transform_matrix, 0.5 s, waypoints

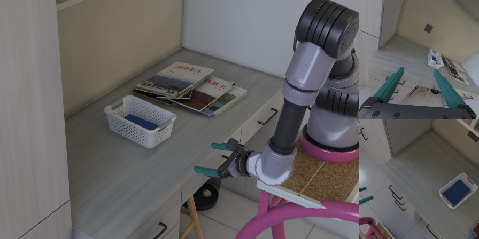R 481 199 265, 90 -21 -38, -5 -92 39, 80. Camera -132 1379 1199, 44 -73 -52, -84 -54 5
matrix: 0.431 -0.047 0.901 0.481 0.329 -0.922 -0.206 0.199 0.840 0.385 -0.382 0.265; gripper: 0.080

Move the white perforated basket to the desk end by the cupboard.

matrix: 0.501 -0.085 0.861 0.546 0.338 -0.897 -0.286 0.164 0.796 0.435 -0.421 0.248; gripper: 0.072
